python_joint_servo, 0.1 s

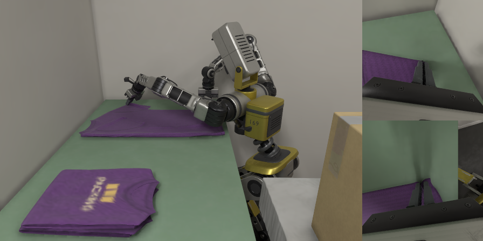R joints 145 18 -125 121 -46 59 -56, 309 -58 814, 0 0 -100, -77 -64 0, 8. L joints 107 12 -125 44 -82 50 43, 735 184 817, 64 9 -77, 14 -99 0, 4. Torso joints 175. Base. Camera -639 1148 1371, 64 -67 -38, -73 -69 -2
right.servo_j([2.527, 0.315, -2.183, 2.118, -0.798, 1.032, -0.983])
right.gripper.move(0.008)
left.servo_j([1.871, 0.205, -2.189, 0.760, -1.426, 0.871, 0.758])
left.gripper.move(0.004)
torso.move(0.175)
base.move(0.000, 0.000, 0.000)

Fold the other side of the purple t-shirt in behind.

right.servo_j([2.516, 0.305, -2.186, 2.104, -0.803, 1.030, -0.986])
left.servo_j([1.852, 0.198, -2.186, 0.740, -1.416, 0.877, 0.741])
left.gripper.move(0.001)
